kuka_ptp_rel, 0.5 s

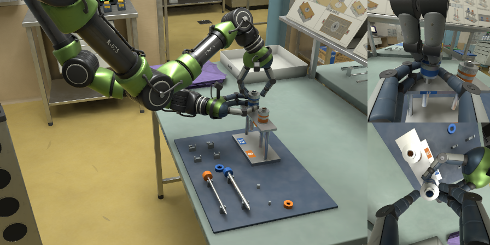R joints -9 28 87 -28 -86 -139, 667 -178 205, -1 0 -100, -80 60 1, 36, tips 0 -26 145, 12 27 147, -12 26 146. L joints -32 17 60 112 -32 -26, 660 -175 163, 93 -37 0, -37 -93 -1, 24, tips 0 25 145, 12 -21 146, -12 -12 146. Torso joints 739. Base. Camera -81 -1025 735, 43 75 -50, 86 -51 -2

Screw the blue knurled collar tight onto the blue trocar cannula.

R: PTP_REL {A1 1.46, A2 -1.13, A3 1.86, A4 8.28, A5 3.08, A6 -12.04}
R: GRIP(38.5)
R: SET_thumb({thumb_x 0.0, thumb_y -2.2, thumb_z 0.1})
R: SET_middle({middle_x 0.0, middle_y 2.6, middle_z 0.2})
L: GRIP(8.9)
